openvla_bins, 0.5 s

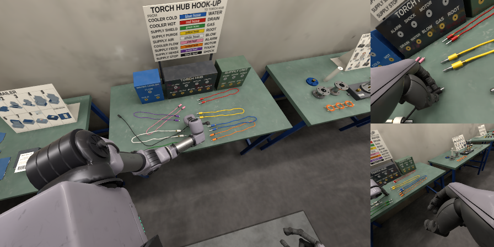R 351 396 466, -58 0 82, 67 -58 47, 22, tips 15 29 124, 22 66 125, 5 66 125, -11 40 66, -27 38 60. L 51 5 972, 6 43 90, 35 84 -43, 7, tips 14 -35 124, 21 -57 126, 5 -57 125, -11 -40 60, -27 -38 55. Base. Head 58 62. Camera 876, 0 -47 -88

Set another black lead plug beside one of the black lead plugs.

128 128 128 128 128 128 59 128 128 128 128 128 128 128 128 128 128 128 128 128 128 128 124 122 118 128 128 128 0 127 136 134 129 124 131 128 124 131 128 127 126 128 127 126 128 128 128 128 128
